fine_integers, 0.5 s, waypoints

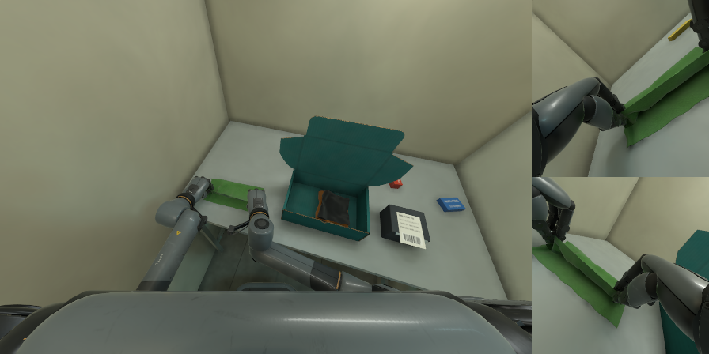R 464 57 36, 41 13 -90, 91 0 41, 0, tips 16 39 125, 24 52 125, 6 50 125, -14 42 56. L 515 239 40, 44 -3 -90, -87 26 -43, 0, tips 14 -40 124, 24 -52 125, 6 -51 125, -13 -48 121. Base. Head 0 54. Camera 123 1 678, 58 0 -81, 0 -100 0
46388,5710,3593,20113,20609,5745,0,1618,3853,12473,2387,5177,12534,560,5023,12485,-1353,4244,5631,51470,23856,3973,-16828,22053,-4258,0,1399,-4049,12420,2388,-5179,12534,560,-5053,12540,-1262,-4765,12108,0,0,0,13,9487

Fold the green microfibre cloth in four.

44899,6087,2358,20041,20357,5946,0,1833,5944,11694,2294,3956,12056,560,4160,12002,-1342,4248,5623,50014,24230,2751,-16772,21941,-4491,25,1854,-5940,11732,2295,-3963,12059,560,-4430,12216,-1306,-4756,12110,3,0,-3,10,9485
